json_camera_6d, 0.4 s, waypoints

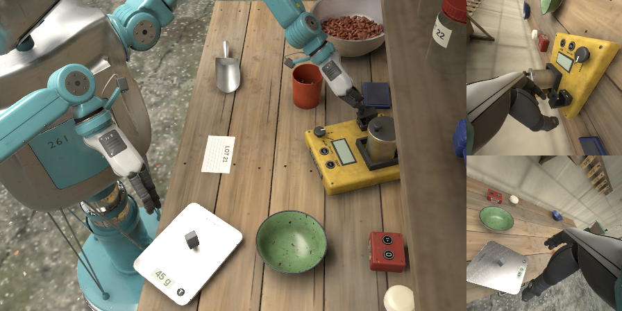R -181 57 900, 8 62 78, 61 59 -53, 96, tips 15 -12 123, 21 106 124, 4 106 125. L 314 -148 1204, 69 33 65, -23 -75 62, 29, tips 15 -16 124, 15 -77 125, 7 -44 74. Camera 999, -8 -62 -78
{"right": {"position": [-0.181, 0.057, 0.900], "rotation": [0.788, -0.519, 0.330, 0.610, 0.587, -0.533], "gripper": 0.096, "thumb": [0.015, -0.012, 0.123], "index": [0.021, 0.106, 0.124], "middle": [0.004, 0.106, 0.125]}, "left": {"position": [0.314, -0.148, 1.204], "rotation": [-0.691, 0.574, 0.440, -0.226, -0.750, 0.622], "gripper": 0.029, "thumb": [0.015, -0.016, 0.124], "index": [0.015, -0.077, 0.125], "middle": [0.007, -0.044, 0.074]}}

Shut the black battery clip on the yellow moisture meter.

{"right": {"position": [-0.181, 0.057, 0.900], "rotation": [0.789, -0.519, 0.330, 0.609, 0.587, -0.533], "gripper": 0.096, "thumb": [0.015, -0.012, 0.123], "index": [0.021, 0.106, 0.124], "middle": [0.004, 0.106, 0.125]}, "left": {"position": [0.308, -0.151, 1.200], "rotation": [-0.691, 0.574, 0.440, -0.227, -0.750, 0.621], "gripper": 0.040, "thumb": [0.015, -0.008, 0.124], "index": [0.015, -0.087, 0.125], "middle": [0.007, -0.044, 0.074]}}
